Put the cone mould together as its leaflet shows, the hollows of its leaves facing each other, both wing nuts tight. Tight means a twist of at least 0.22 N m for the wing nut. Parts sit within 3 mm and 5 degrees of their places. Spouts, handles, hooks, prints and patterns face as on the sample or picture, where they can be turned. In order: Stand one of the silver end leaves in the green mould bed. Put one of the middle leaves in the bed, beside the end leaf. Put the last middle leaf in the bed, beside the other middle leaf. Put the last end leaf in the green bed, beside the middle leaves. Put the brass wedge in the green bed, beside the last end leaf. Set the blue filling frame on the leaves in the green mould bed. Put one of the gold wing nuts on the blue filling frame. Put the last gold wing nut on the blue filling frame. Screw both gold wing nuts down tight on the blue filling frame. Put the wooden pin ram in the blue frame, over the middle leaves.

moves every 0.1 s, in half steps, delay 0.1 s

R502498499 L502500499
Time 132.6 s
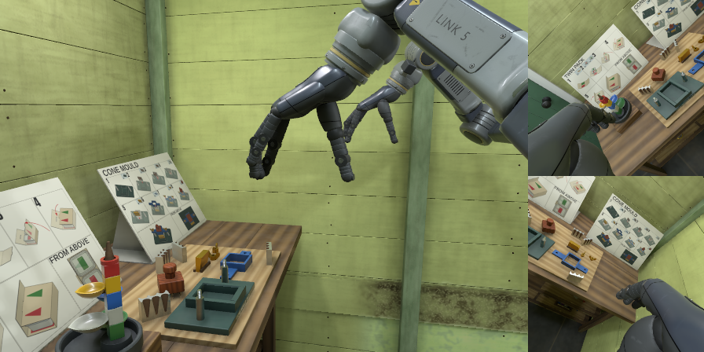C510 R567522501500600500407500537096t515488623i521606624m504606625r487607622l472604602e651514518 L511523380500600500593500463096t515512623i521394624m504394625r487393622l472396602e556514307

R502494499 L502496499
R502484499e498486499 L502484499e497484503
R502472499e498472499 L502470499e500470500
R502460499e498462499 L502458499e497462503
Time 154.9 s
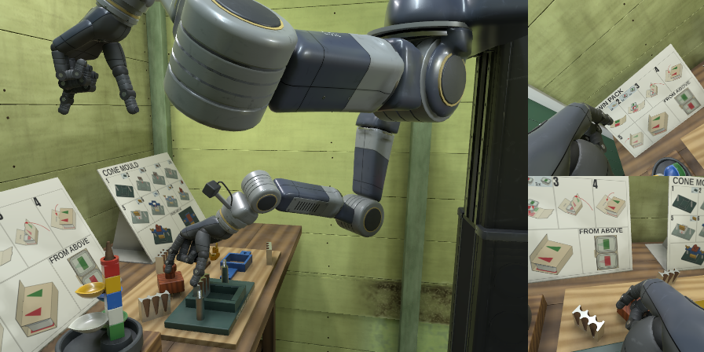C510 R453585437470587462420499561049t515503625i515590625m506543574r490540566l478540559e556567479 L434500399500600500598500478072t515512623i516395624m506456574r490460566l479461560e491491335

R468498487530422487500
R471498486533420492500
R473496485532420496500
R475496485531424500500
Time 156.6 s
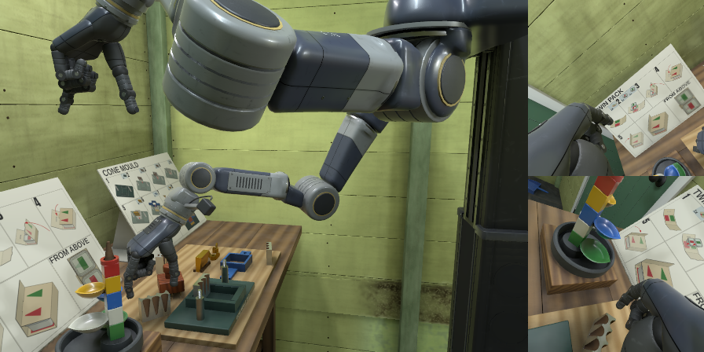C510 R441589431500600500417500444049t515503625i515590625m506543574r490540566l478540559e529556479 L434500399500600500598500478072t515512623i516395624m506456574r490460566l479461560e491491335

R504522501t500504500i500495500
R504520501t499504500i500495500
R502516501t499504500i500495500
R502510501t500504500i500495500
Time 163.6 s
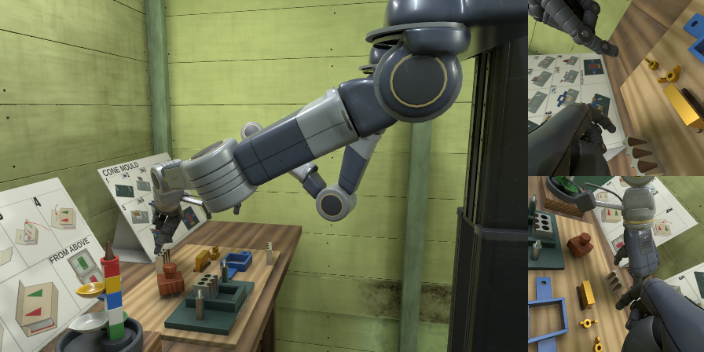C510 R468573510500600500415500447046t515505625i515588626m506543574r490540566l479539559e546563499 L431588490463593503493500400049t515497625i515409625m506457574r490460566l478461560e482526395

L499518496t499496500i500504500
L501522496i500505500
L502522499t500496500
L502520499t500496500i500505500
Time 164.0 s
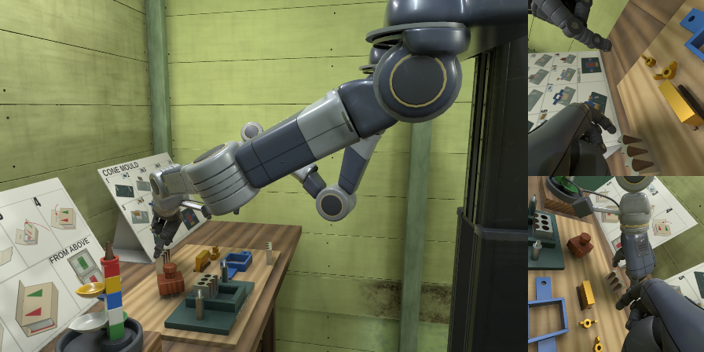C510 R468573510500600500415500447046t515505625i515588626m506543574r490540566l479539559e546563499 L431591490463593503493500400045t515495625i515413625m506457574r490460566l478461560e483528396

L502514499t500496500i500505500
L502508499t500496500i500505500
L502504499t500497500i500505500
Lt500501500i500505500
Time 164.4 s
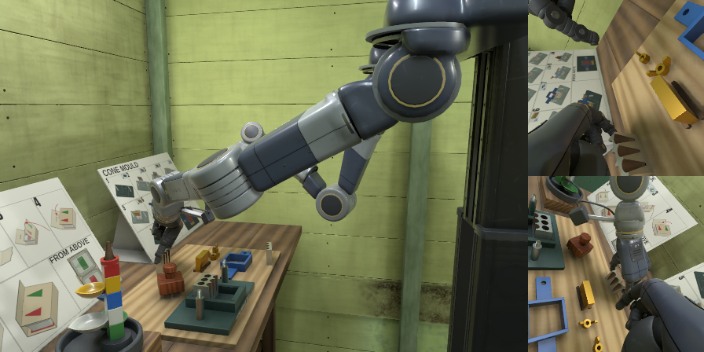C510 R468573510500600500415500447046t515505625i515588626m506543574r490540566l479539559e546563499 L431595490463593503493500400038t515491624i515418625m506457574r490460566l478461560e484530398

Lt501497500i501504500
L503498497t501489499i501510499m500500497r500500498l501500498
L503492497t501481498i502515498r500500497
L503472495i502516498m500500497l501500497
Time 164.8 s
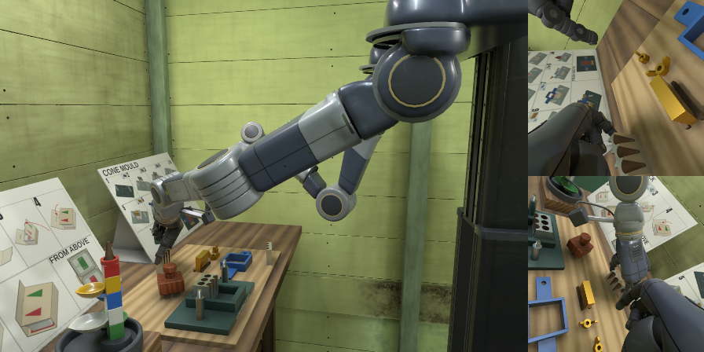C510 R468573510500600500415500447046t515505625i515588626m506543574r490540566l479539559e546563499 L431595490463593503493500400037t515491624i515420625m506457574r490460566l479461559e484530398

L506446491500502500500t501481498i502518497m500500497r500500497
L521428477i501519497m500500497r500500497l501500497e479474455
L537422460500502500500m500500497e481476433
L551438439500504500500m500500497r500500497l500500498e491490417
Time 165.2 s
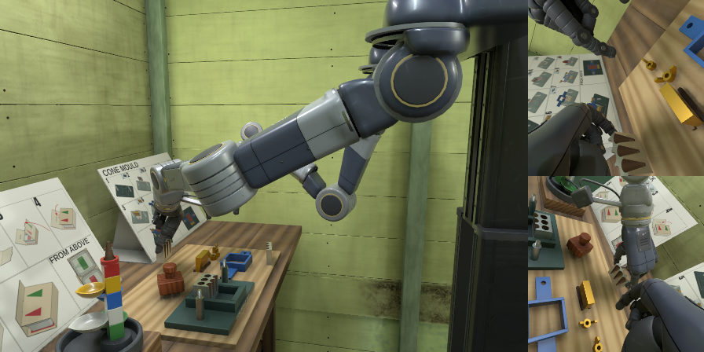C510 R468573511500600500415500447046t515505625i515588626m506543574r490540566l479539559e546563499 L433585488463593503492500400035t515489624i516421625m506456569r490460562l479461556e481526391

L563460426500506500500i502518497m500500497l500500498e504504408
L569482419500508500500e514512407
L572494418499508498500m500500497r500499497l500499498
L572500418499506498500
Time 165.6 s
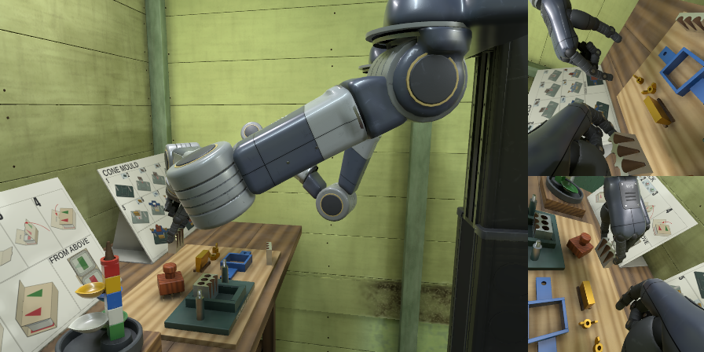C510 R468573510500600500415500447046t515505625i515588626m506543574r490540566l479539559e546563499 L445576473462592505487500401036t515489624i515421625m506456566r490460559l479461553e482526371

L571500420500506500500
L571500420500508500500m500499499r500499499l500499499e545514417
L571500420499508498500e548506420
L565504426499506498500e552506429
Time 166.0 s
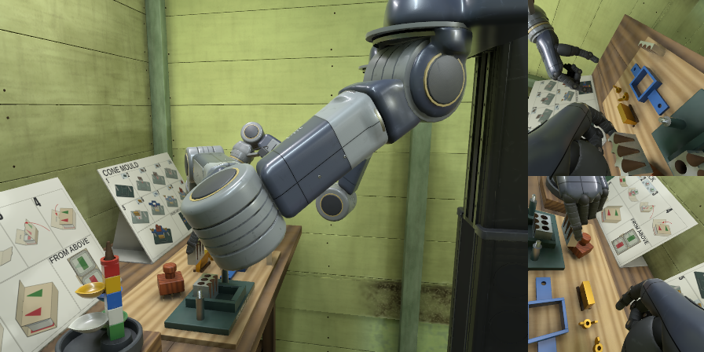C510 R468573510500600500415500447046t515505625i515588626m506543574r490540566l479539559e546563499 L461576455462592507482500402036t515489624i515421625m506456564r490459557l479459552e491531351

L558508437500506500500m500499499r499499499l500499499e551506439
L541512455
L526512472499502498500
R500500500 L514508487499502498500
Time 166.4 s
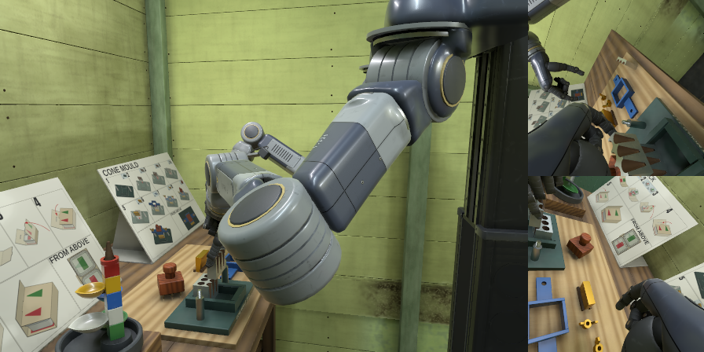C510 R468573510500600500415500447046t515505625i515588626m506543574r490540566l479539559e546563499 L473577442463592509479500402036t515489624i515421625m506455563r490458556l478458551e503532338

hold
hold
hold
hold
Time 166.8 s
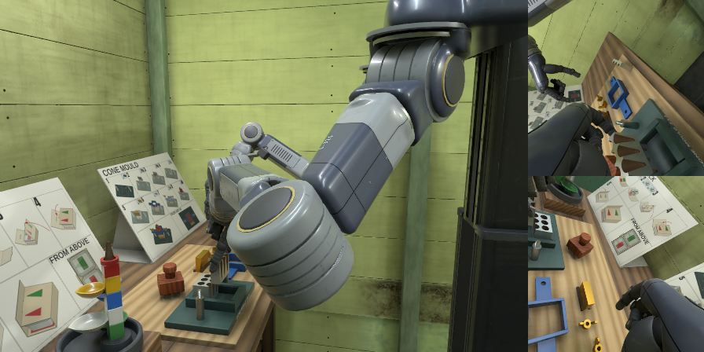C510 R468573510500600500415500447046t515505625i515588626m506543574r490540566l479539559e546563499 L474579440464593508478500402036t515489624i515421625m506455562r490458556l478458551e504532336

hold
L499504502
L499510502500498500500
L501518502
L502524501
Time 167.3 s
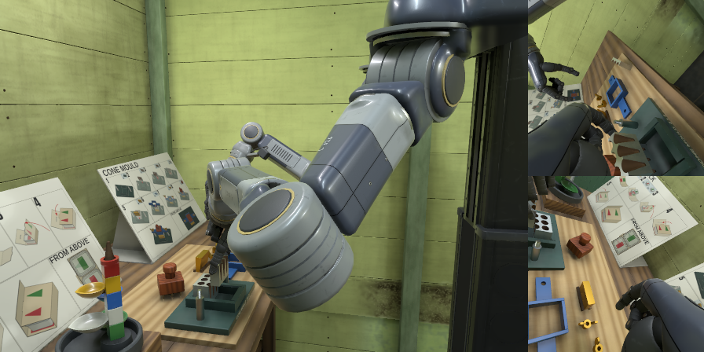C510 R468573510500600500415500447046t515505625i515588626m506543574r490540566l479539559e546563499 L474580440464593508479500402036t515489624i515421625m506455562r490458556l478458551e504533337

L502526501
L500526500
L500526500
L500522500
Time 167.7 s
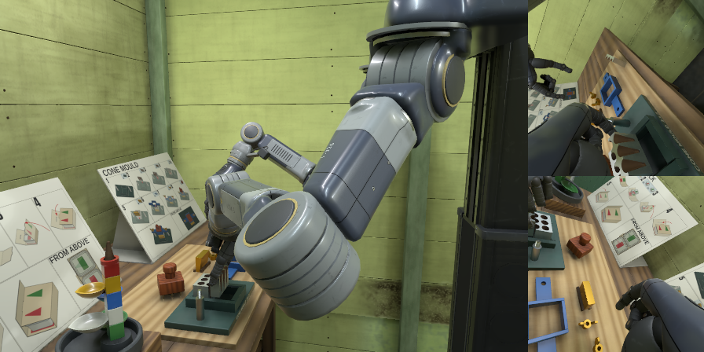C510 R468573510500600500415500447046t515505625i515588626m506543574r490540566l479539559e546563499 L474587440464593508479500402036t515489624i515421625m506455562r490458556l478458551e506535337

L498518499
L498514501
L498510501
L500506500t500485499i501514499r500499500
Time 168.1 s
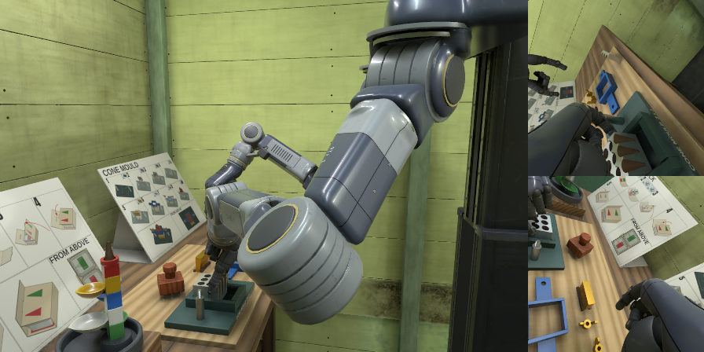C510 R468573510500600500415500447046t515505625i515588626m506543574r490540566l479539559e546563499 L473591441464593508479500402036t515489624i515421625m506455562r490458556l478458551e506537338

L502504501t500495500i500505500
Lt500501500i500499500r500501500
Lt500502500i500498500r500501500
L501494498t500503500i500497500
L501474498t500504500i500496500
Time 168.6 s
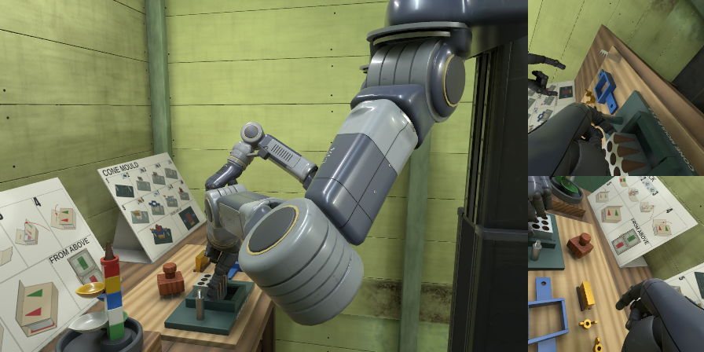C510 R468573510500600500415500447046t515505625i515588626m506543574r490540566l479539559e546563499 L473592441464593508479500402039t515491624i515419626m506455562r490458556l478458551e506537338

L502454501t500504500i500494500m500501503r500501502l500501502
L505452503t500504500i500493500m500502507r500501506l500501503
L506460508499500498500m500502508r500501505l501502506
L514476526500498494500m500501507l501501503
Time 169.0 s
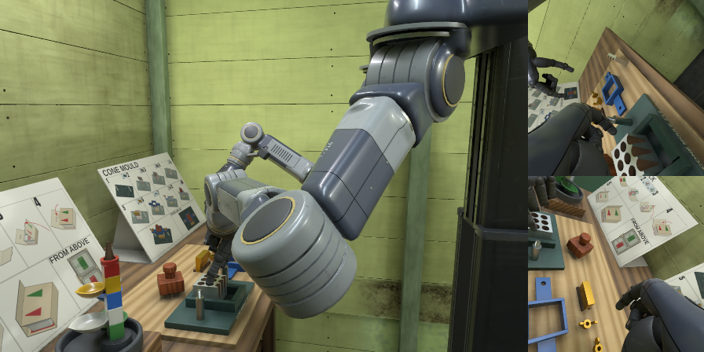C510 R468573510500600500415500447046t515505625i515588626m506543574r490540566l479539559e546563499 L473584441464593508479500402046t515495624i515413626m506456565r490459558l478459552e505535338

L523492547498494491500m500500505r500500502
L531500570497492489500r500500502l500500502
L541498587497492487500e457516584
L545498595498490485500m500500501r500500502e458514594
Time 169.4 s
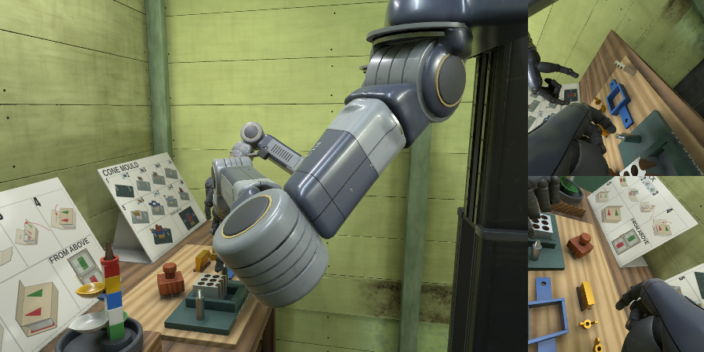C510 R468573510500600500415500447046t515505625i515588626m506543574r490540566l479539559e546563499 L477581451470595506482500402048t515497624i515410626m506457573r490460562l478460556e499537347

L545498597498490483500r500500502l500500502e468514599
L545498597498490483500r500500502e473508601
L545498595498490483500r500500502e480502600
L545498595500490484500e486500598
